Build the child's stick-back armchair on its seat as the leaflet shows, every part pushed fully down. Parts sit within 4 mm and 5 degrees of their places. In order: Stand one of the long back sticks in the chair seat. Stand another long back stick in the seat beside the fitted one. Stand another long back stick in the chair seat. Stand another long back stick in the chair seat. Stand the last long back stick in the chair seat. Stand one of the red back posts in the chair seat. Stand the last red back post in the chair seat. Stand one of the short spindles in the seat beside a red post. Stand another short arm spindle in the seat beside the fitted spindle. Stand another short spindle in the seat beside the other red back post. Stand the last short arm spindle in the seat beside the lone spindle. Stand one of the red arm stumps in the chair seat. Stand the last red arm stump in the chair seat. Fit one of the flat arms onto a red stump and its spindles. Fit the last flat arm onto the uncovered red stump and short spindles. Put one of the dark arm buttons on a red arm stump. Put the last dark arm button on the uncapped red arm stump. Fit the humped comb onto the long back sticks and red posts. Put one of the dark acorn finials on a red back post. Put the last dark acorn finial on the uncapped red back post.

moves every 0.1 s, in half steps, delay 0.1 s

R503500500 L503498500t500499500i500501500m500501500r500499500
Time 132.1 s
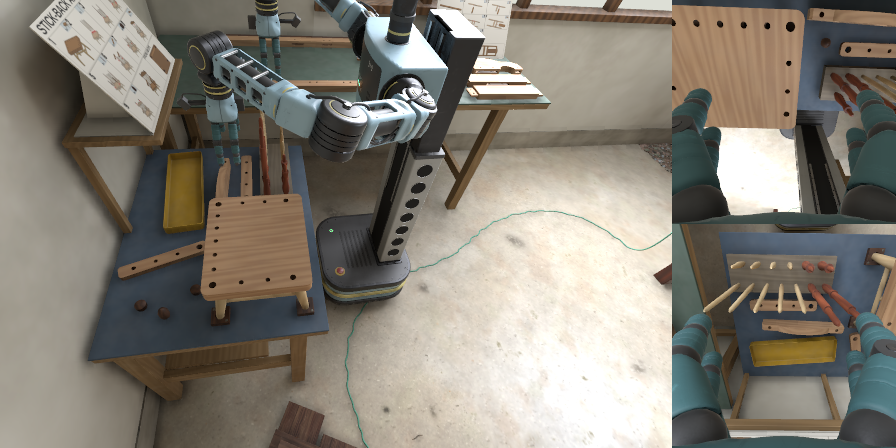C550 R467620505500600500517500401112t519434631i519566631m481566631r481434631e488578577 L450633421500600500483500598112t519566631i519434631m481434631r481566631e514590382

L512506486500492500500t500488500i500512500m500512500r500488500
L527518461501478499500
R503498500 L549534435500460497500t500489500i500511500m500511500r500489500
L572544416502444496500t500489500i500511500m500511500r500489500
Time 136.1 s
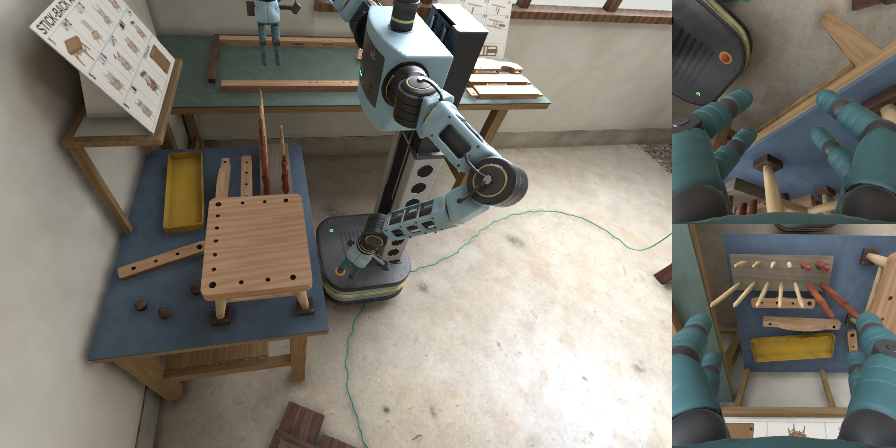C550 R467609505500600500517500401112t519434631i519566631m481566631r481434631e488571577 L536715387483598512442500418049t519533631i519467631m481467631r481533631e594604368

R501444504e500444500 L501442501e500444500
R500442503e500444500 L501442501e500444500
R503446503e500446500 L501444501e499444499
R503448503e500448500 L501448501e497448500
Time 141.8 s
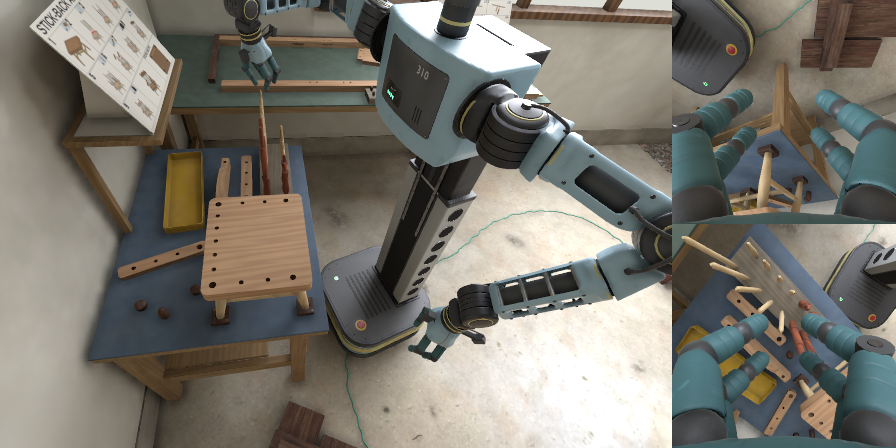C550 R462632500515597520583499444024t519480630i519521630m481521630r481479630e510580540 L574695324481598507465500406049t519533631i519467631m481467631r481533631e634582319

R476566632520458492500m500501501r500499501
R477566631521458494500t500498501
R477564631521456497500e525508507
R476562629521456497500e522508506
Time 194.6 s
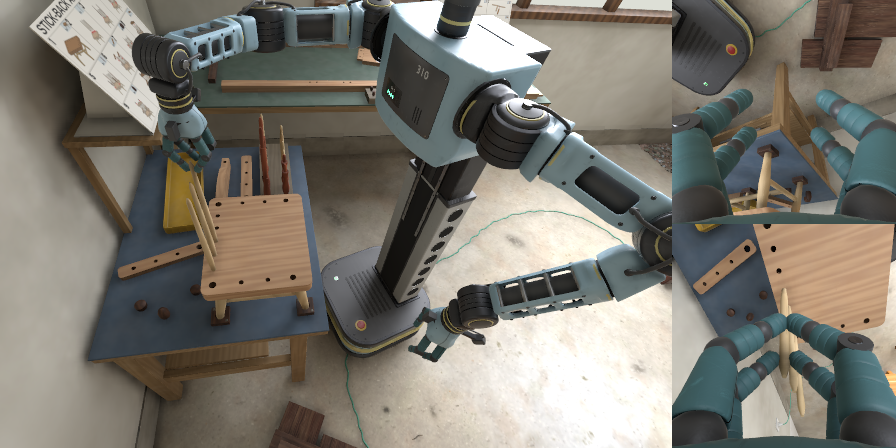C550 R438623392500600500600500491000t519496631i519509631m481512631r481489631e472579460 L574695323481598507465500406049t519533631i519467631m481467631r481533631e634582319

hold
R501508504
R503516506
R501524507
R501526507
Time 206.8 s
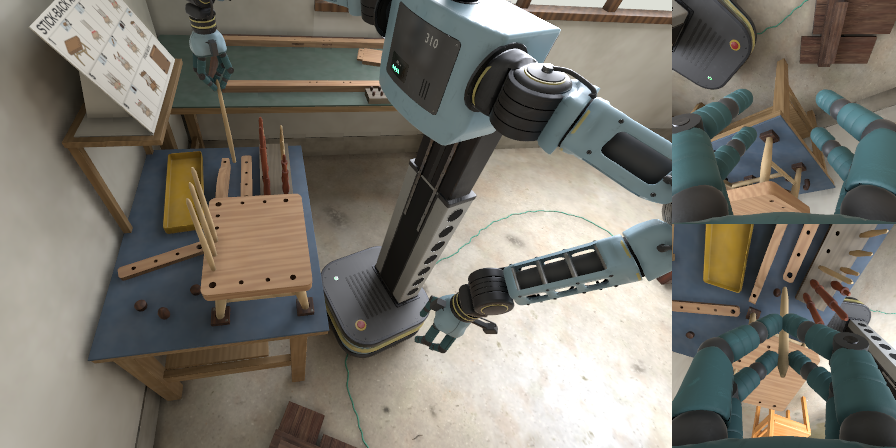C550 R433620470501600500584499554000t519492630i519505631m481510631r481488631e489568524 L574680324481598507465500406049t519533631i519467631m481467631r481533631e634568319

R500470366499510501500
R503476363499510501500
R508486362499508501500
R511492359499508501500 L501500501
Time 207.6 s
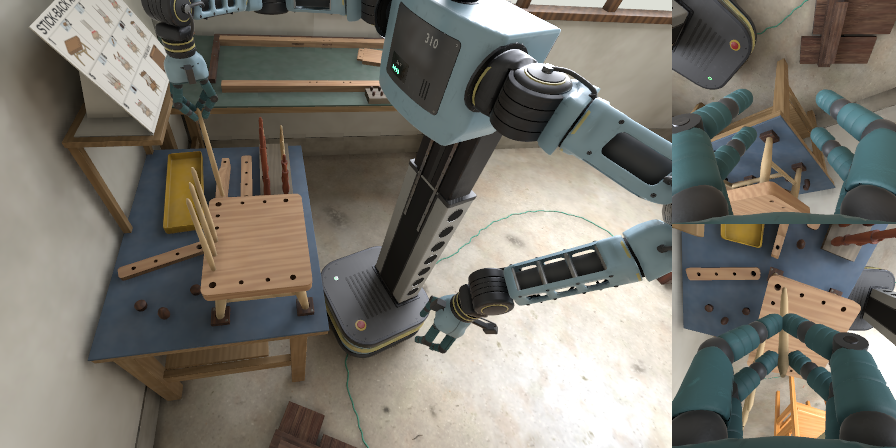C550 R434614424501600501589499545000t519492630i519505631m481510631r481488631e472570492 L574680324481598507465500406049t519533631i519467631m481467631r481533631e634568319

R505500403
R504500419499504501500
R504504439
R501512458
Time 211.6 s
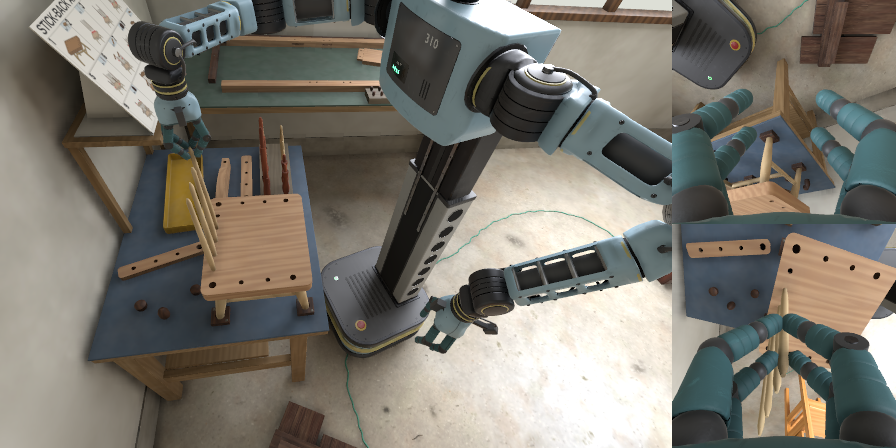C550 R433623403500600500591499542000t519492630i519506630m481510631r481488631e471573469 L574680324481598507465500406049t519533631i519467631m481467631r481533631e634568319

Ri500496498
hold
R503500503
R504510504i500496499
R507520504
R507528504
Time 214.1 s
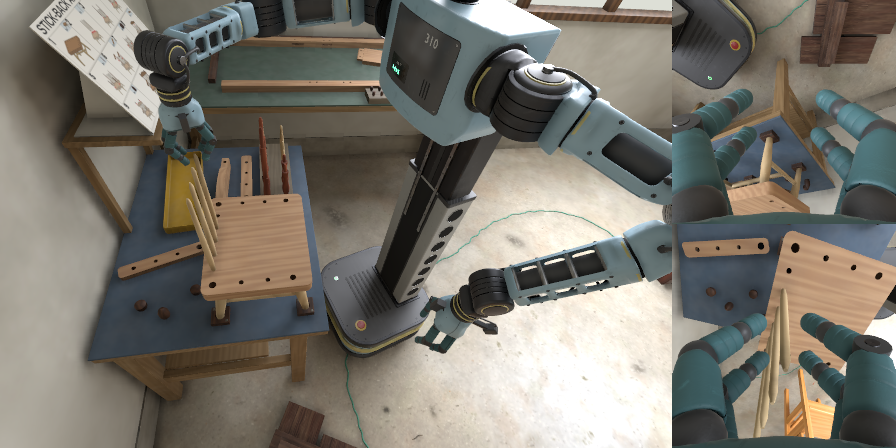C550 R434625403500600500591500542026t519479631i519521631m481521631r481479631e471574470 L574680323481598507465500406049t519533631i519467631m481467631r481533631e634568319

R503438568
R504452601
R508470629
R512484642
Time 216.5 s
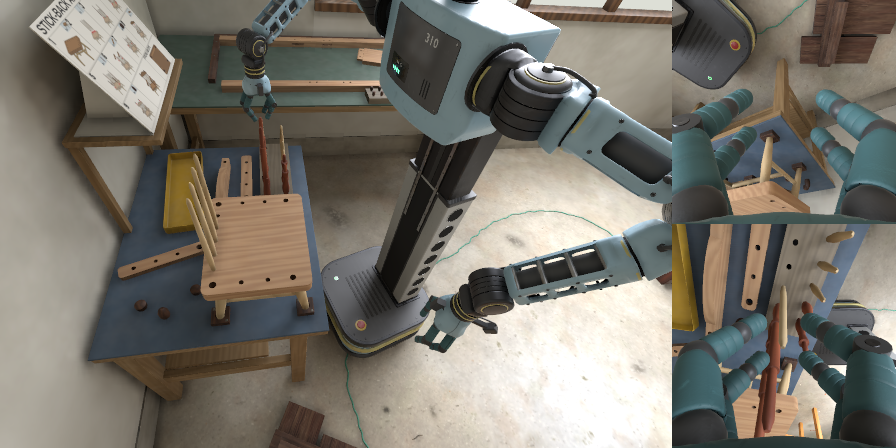C550 R456660497500600500591500542026t519479631i519521631m481521631r481479631e507565538 L574680324481598507465500406049t519533631i519467631m481467631r481533631e634568319

hold
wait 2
R500500497
hold
hold
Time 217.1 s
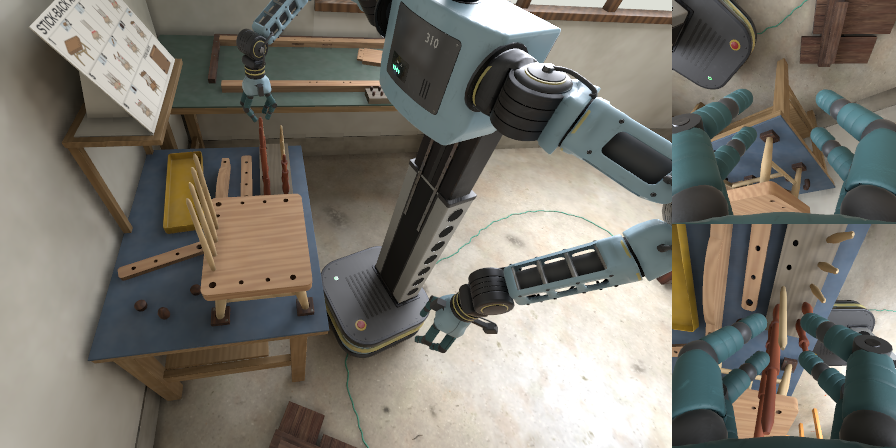C550 R456660497500600500591500542026t519479631i519521631m481521631r481479631e507565538 L574680324481598507465500406049t519533631i519467631m481467631r481533631e634568319

hold
hold
R501518501
R501538501
R500552500
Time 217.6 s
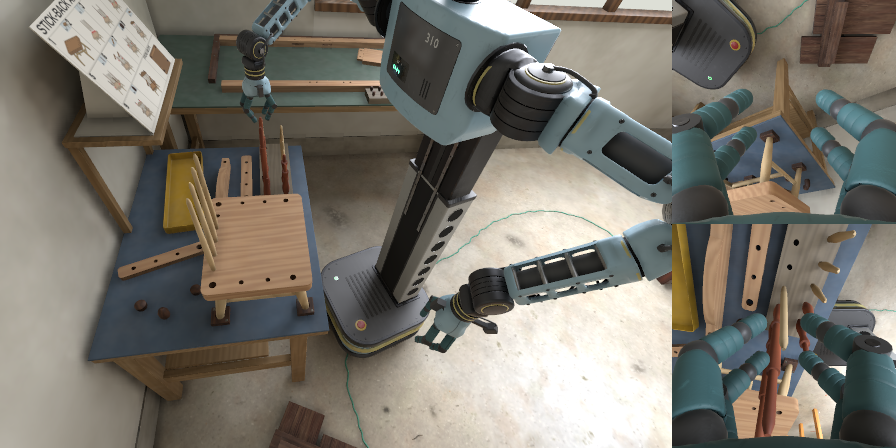C550 R456662497500600500591500542026t519479631i519521631m481521631r481479631e506565538 L574680324481598507465500406049t519533631i519467631m481467631r481533631e634568319

R500552500
R500536500501502501500
R501518501
hold
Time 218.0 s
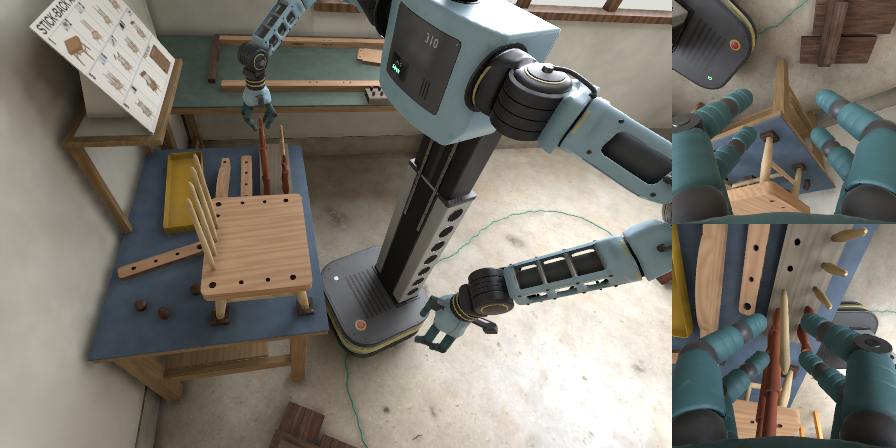C550 R456669497500600500591500541026t519479631i519521631m481521631r481479631e503569536 L574680324481598507465500406049t519533631i519467631m481467631r481533631e634568319

Rt500505500i500495500m500496500r500504500
hold
Rt500505500i500495500m500496500r500504500
Rt500505500i500495500m500496500r500504500
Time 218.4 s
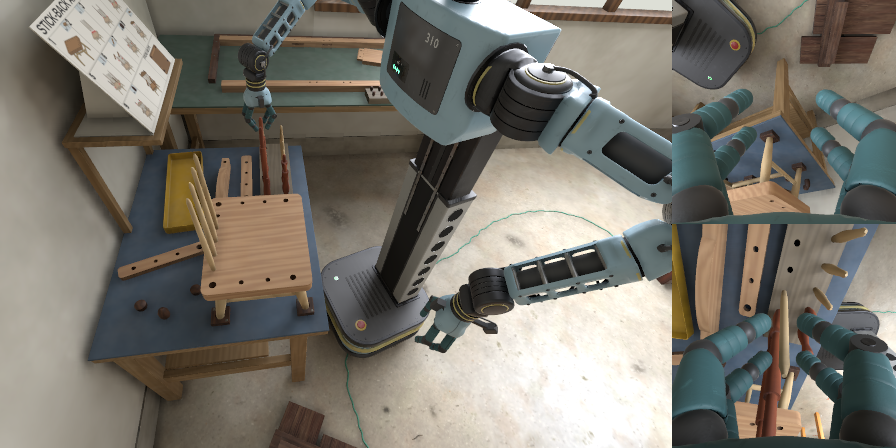C550 R456670497500600500591500541018t519483631i519517631m481518631r481482631e503569536 L574680324481598507465500406049t519533631i519467631m481467631r481533631e634568319

Rt500505500i500495500m500496500r500504500
Rt500505500i500495500m500496500r500504500
Rt500505500i500495500m500496500r500504500
Rt500505500i500495500m500496500r500504500
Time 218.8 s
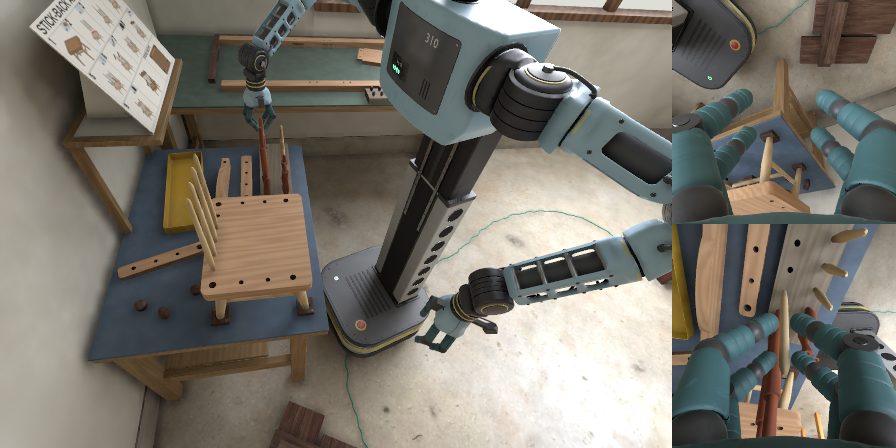C550 R456670497500600500591500541007t519489631i519512631m481514631r481486631e503569536 L574680324481598507465500406049t519533631i519467631m481467631r481533631e634568319

Rt500505500i500495500m500496500r500504500
Rt500505500i500495500m500495500r500505500
Rt500502499i500496498m500496498r500504498
Rt500508495i500486492m500486493r500514493
Rt500503498i500494497m500494497r500506497
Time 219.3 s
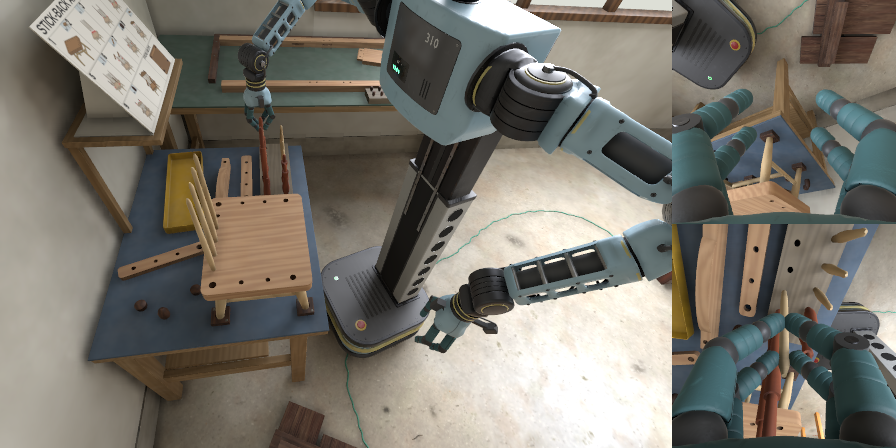C550 R456669497500600500591500541000t519494631i519507631m481511631r481489631e503569536 L574680324481598507465500406049t519533631i519467631m481467631r481533631e634568319

Rt500501499i500497498m500496498r500504498
Ri500498499
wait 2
R503474500
R500448500
R500424500
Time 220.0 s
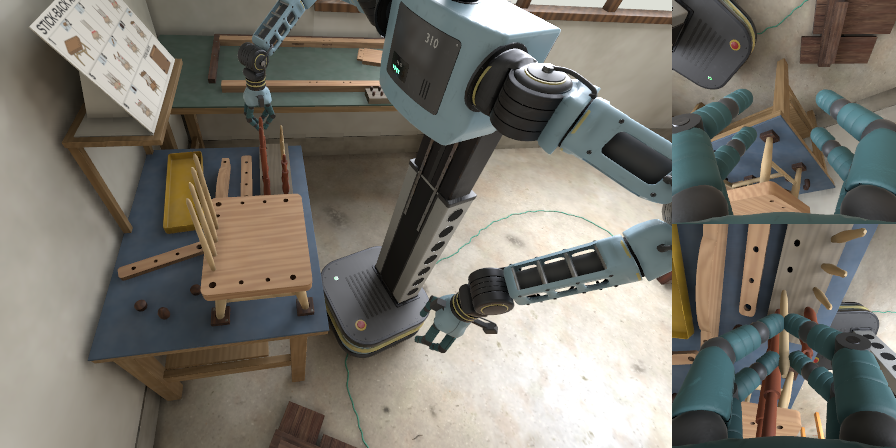C550 R456668497499600500591500541000t519494630i519507630m481511631r481489631e503569536 L574680324481598507465500406049t519533631i519467631m481467631r481533631e634568319

R499414499
R493404493
R486398488
R478396479
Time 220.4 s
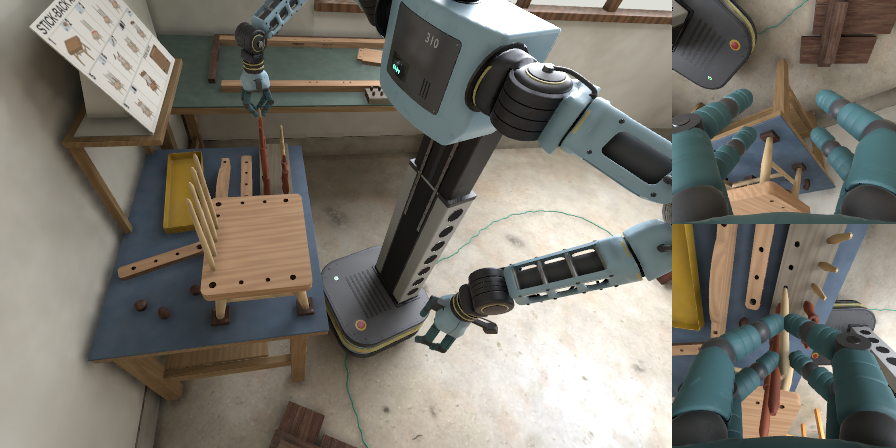C550 R455654496499600500591501541000t519494630i519507630m481511631r481489631e508563538 L574680324481598507465500406049t519533631i519467631m481467631r481533631e634568319

R473400471
R468404456
R462410445
R460416431499498499500
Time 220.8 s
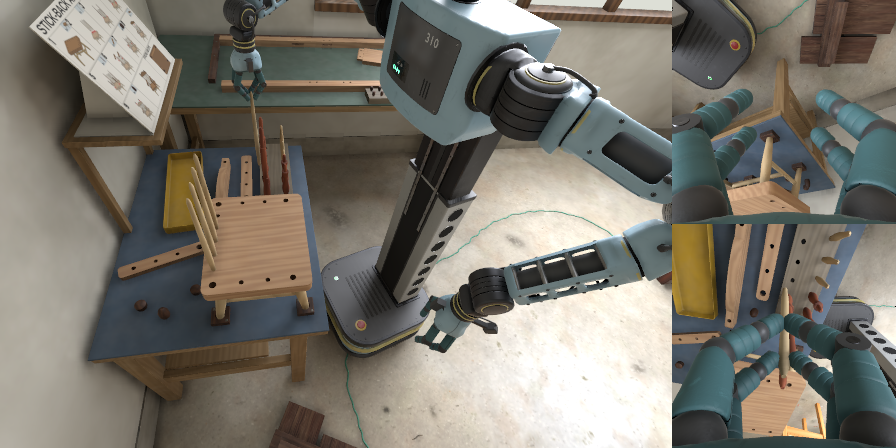C550 R450637491499600500591501541000t519494630i519507630m481511631r481489631e508562539 L574680324481598507465500406049t519533631i519467631m481467631r481533631e634568319

R458422419
R461428408e429524454
R467436400e426522444
R471442393e423514435
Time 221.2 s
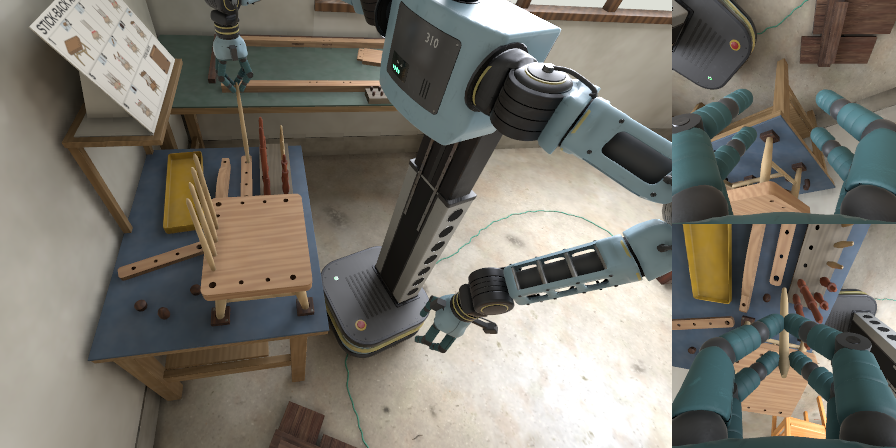C550 R444625478500600500591500541000t519494630i519507630m481511631r481489631e499566533 L574680324481598507465500406049t519533631i519467631m481467631r481533631e634568319

R474450387
R477458382
R479466378
R482476375
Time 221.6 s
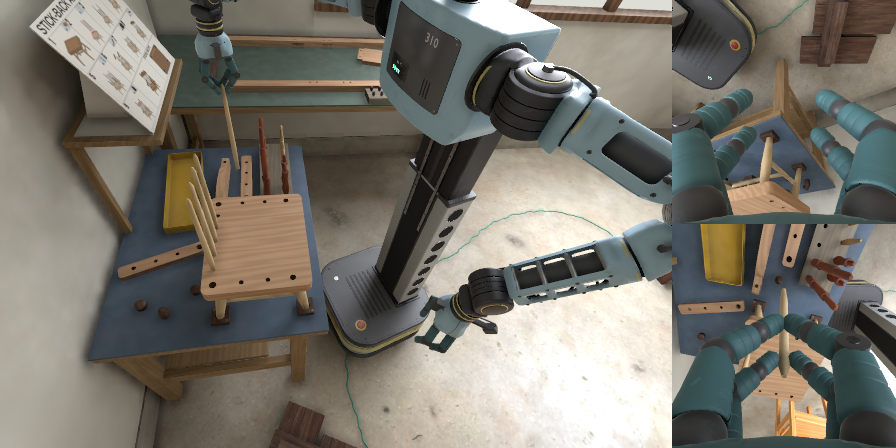C550 R439617459500600500591500542000t519494630i519507630m481511631r481489631e487569522 L574680324481598507465500406049t519533631i519467631m481467631r481533631e634568319

R482484372
R485492372
R485496375
R487498384
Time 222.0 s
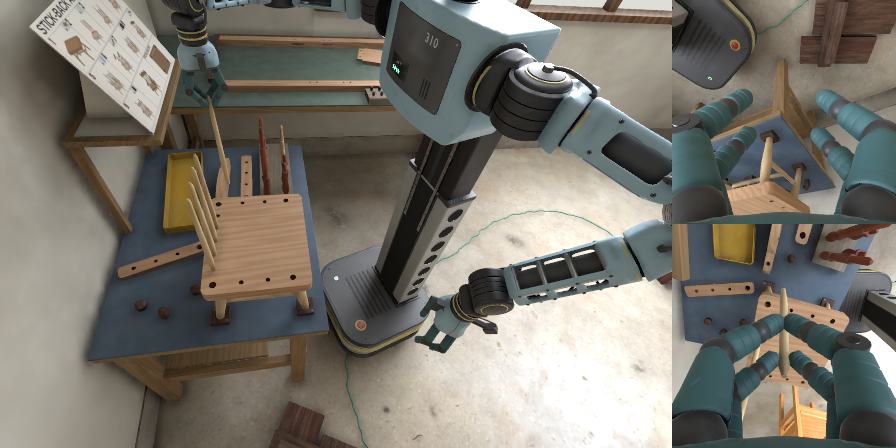C550 R436614438500600500591499542000t519494630i519507630m481511631r481489631e476570505 L574680324481598507465500406049t519533631i519467631m481467631r481533631e634568319

R487500395
R489500412
R491500429
R495504447
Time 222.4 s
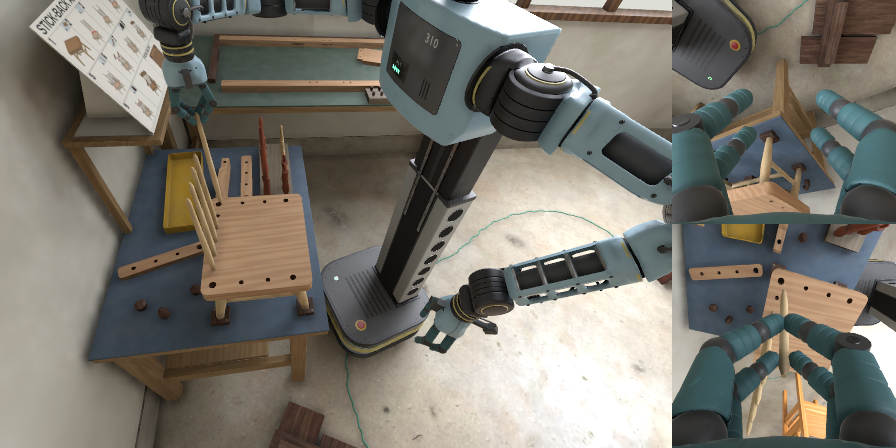C550 R433614421500600501591499542000t519494630i519507630m481511631r481489631e471571488 L574680323481598507465500406049t519533631i519467631m481467631r481533631e634568319

R496510463
R498526477
R499536490
R501532499
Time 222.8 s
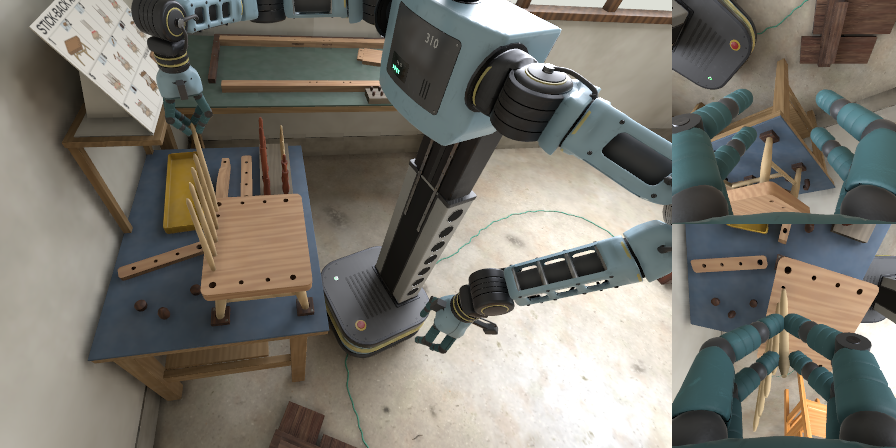C550 R433617414500600500591500542000t519494630i519507630m481511631r481489631e470571481 L574680324481598507465500406049t519533631i519467631m481467631r481533631e634568319

hold
hold
hold
R501500504
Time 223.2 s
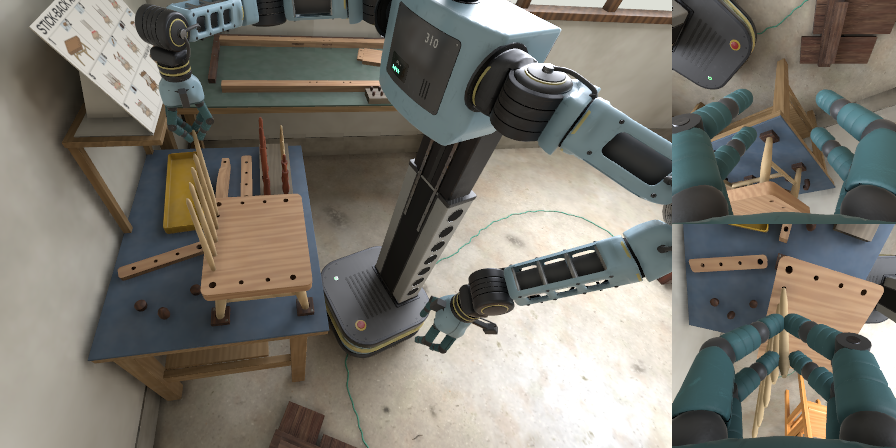C550 R433620414500600500591500542000t519494630i519507630m481511631r481489631e470573481 L574680324481598507465500406049t519533631i519467631m481467631r481533631e634568319

hold
hold
hold
R501498504
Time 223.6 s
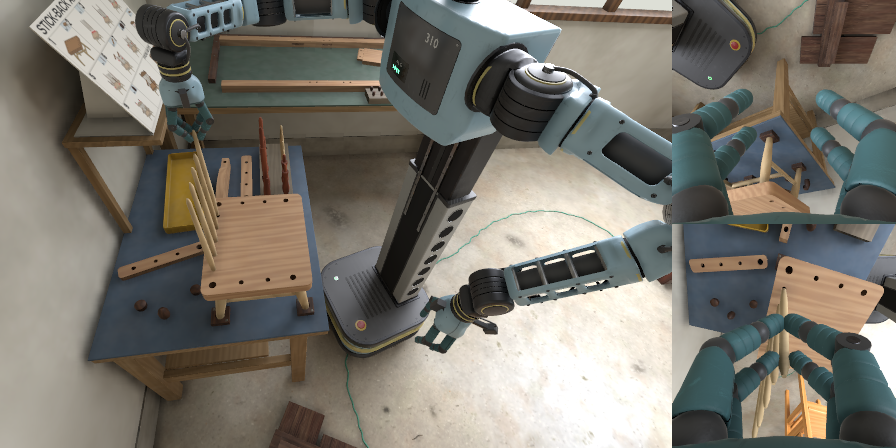C550 R433620414500600500591500542000t519494630i519507630m481511631r481489631e470573481 L574680324481598507465500406049t519533631i519467631m481467631r481533631e634568319

hold
R501498504
R501500504
hold
hold
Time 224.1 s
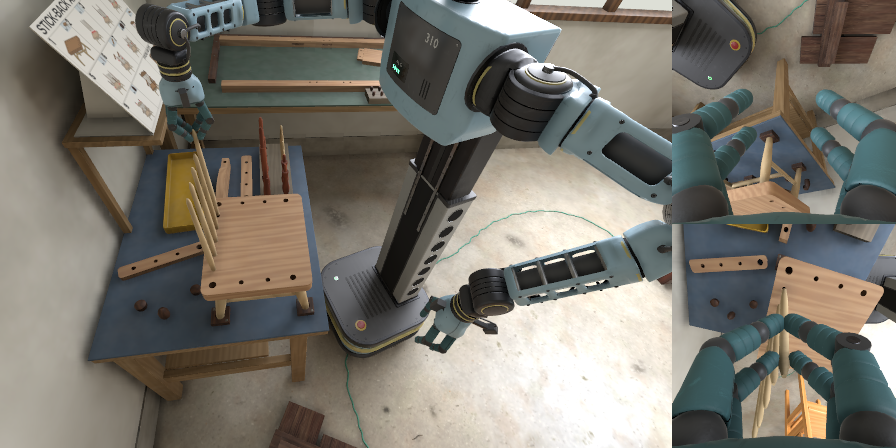C550 R433620415500600500591500542000t519494630i519507630m481511631r481489631e471573481 L574680324481598507465500406049t519533631i519467631m481467631r481533631e634568319

hold
hold
hold
hold
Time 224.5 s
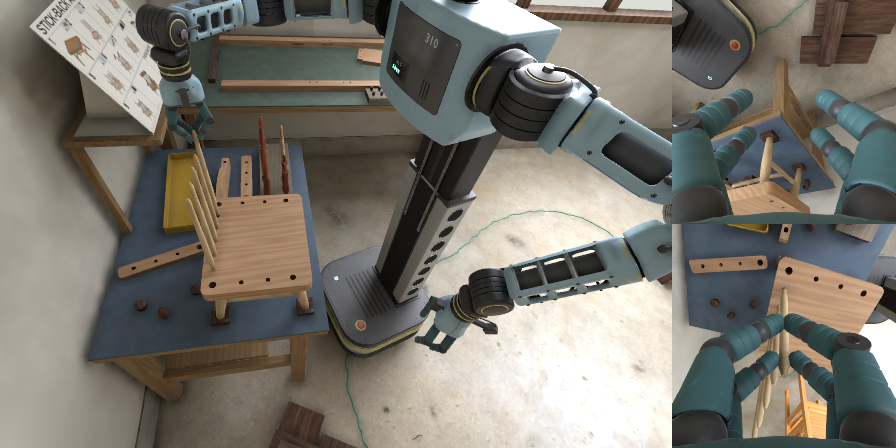C550 R433620415500600500591500542000t519494630i519507630m481511631r481489631e471573481 L574680324481598507465500406049t519533631i519467631m481467631r481533631e634568319

R501502501
R501504501
R501506501
R503506503
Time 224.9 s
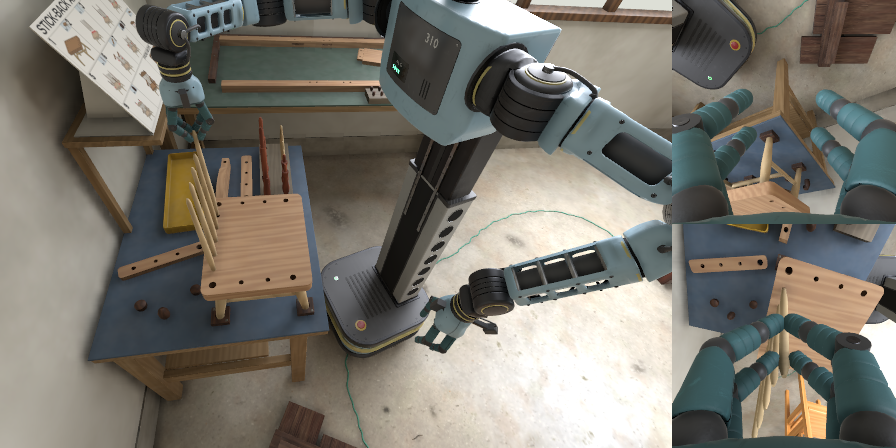C550 R433621415500600500591500542000t519494630i519507630m481511631r481489631e471573481 L574680324481598507465500406049t519533631i519467631m481467631r481533631e634568319

R503506503
hold
R501504501
R501504501
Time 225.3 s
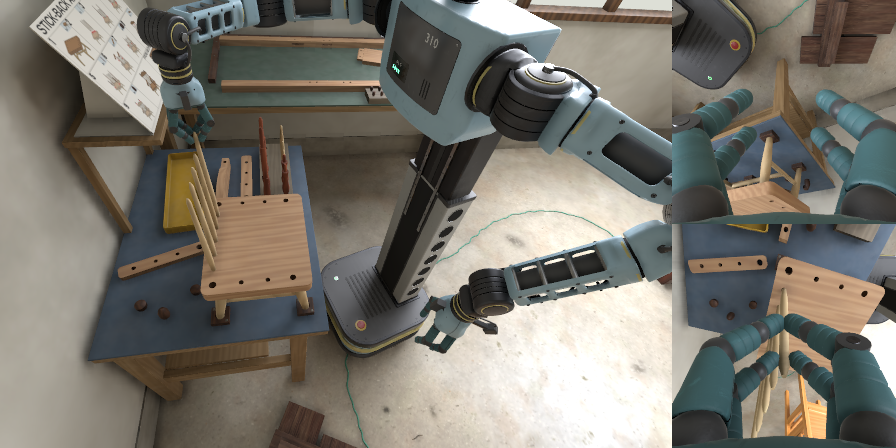C550 R433622415500600500591500542000t519494630i519507630m481511631r481489631e471573481 L574680324481598507465500406049t519533631i519467631m481467631r481533631e634568319

R501506501
hold
hold
R501500504
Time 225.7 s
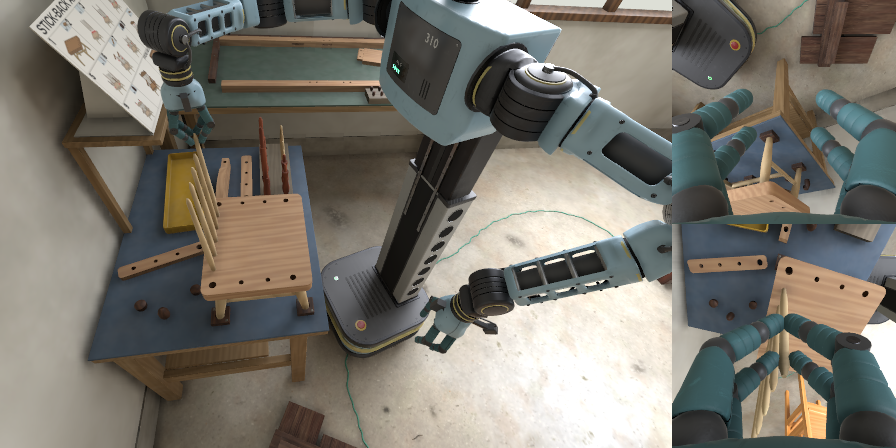C550 R433623414500600500591500542000t519494630i519507630m481511631r481489631e471574481 L574680324481598507465500406049t519533631i519467631m481467631r481533631e634568319

hold
hold
hold
R501510501
R501520501
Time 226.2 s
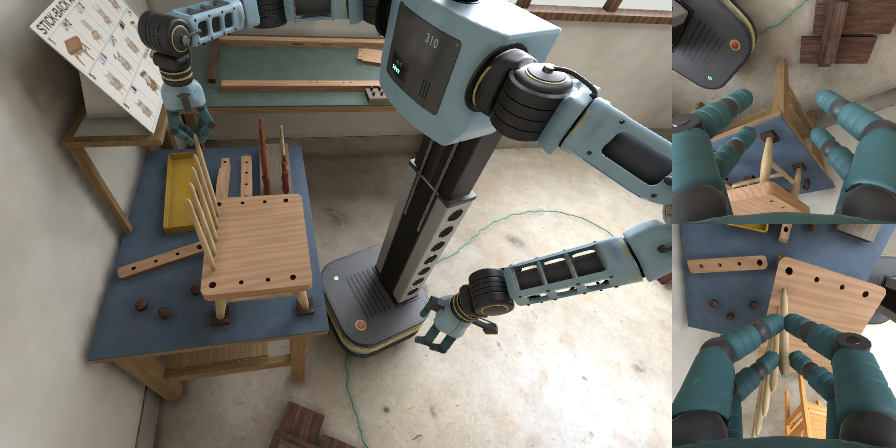C550 R433623415500600500591500542000t519494630i519507630m481511631r481489631e471574481 L574680324481598507465500406049t519533631i519467631m481467631r481533631e634568319

R501528501
R501528501
R501520501
hold
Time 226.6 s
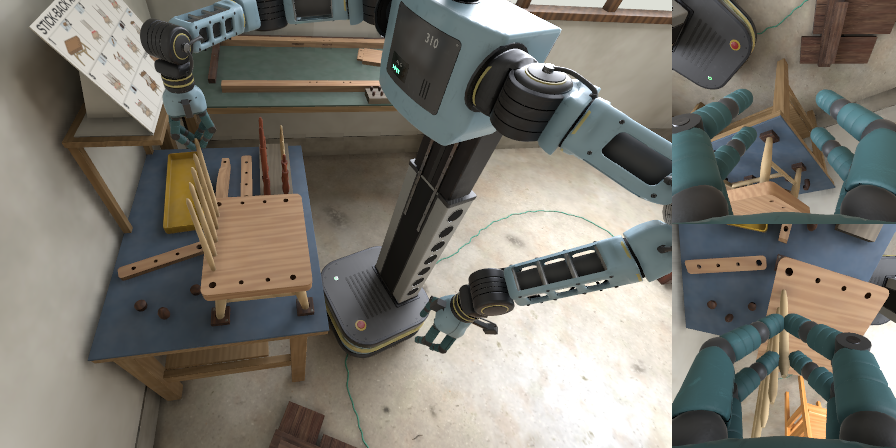C550 R433627415500600500591500542000t519494630i519507630m481511631r481489631e471575481 L574680324481598507465500406049t519533631i519467631m481467631r481533631e634568319

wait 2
Rr500504499
hold
Rt500500499i500499499m500497499r500503499
Rt500494501i500505500m500503500r500498500
Rt500488501i500512501m500508501r500492501
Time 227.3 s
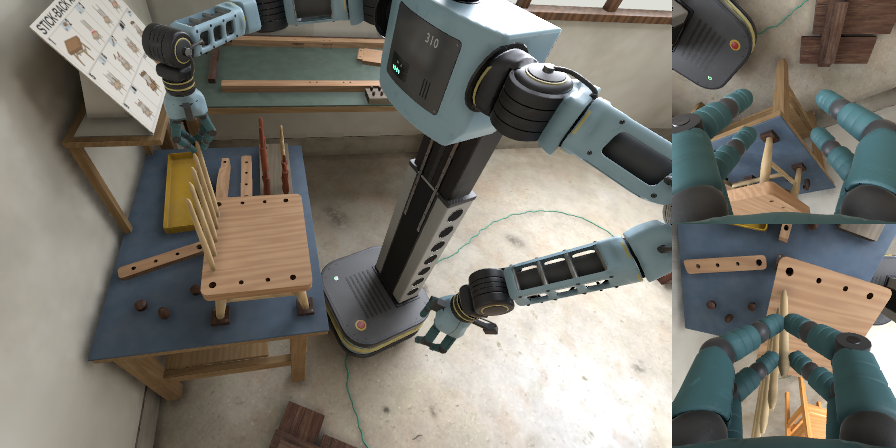C550 R433628414500600500591500542000t519493630i519507630m481511630r481489631e471576481 L574680324481598507465500406049t519533631i519467631m481467631r481533631e634568319

Rt500487501i500513501m500509501r500491501
Rm500508500r500492500
Rr500496500
Rm500502500
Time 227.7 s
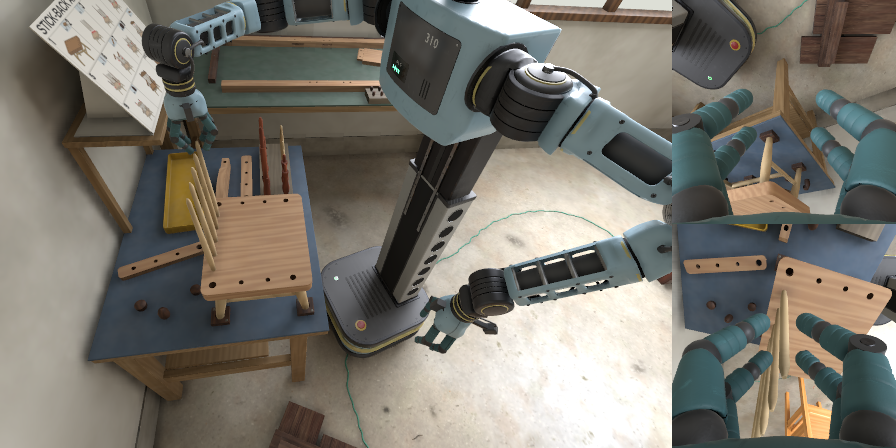C550 R433628414500600500591500542022t519480631i519519631m481519631r481481631e471576481 L574680324481598507465500406049t519533631i519467631m481467631r481533631e634568319

Ri500501500
R501486501
R501464501
R500444508501500501500
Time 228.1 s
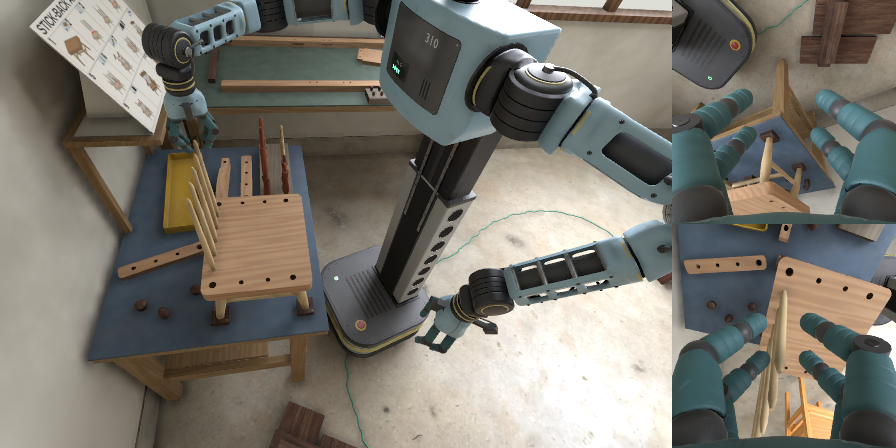C550 R433627414500600500591500542026t519479631i519521631m481521631r481479631e471576481 L574680324481598507465500406049t519533631i519467631m481467631r481533631e634568319

R496436523504500502500
R494446544508500503500
R492468568513500505500
R497492590518500508500
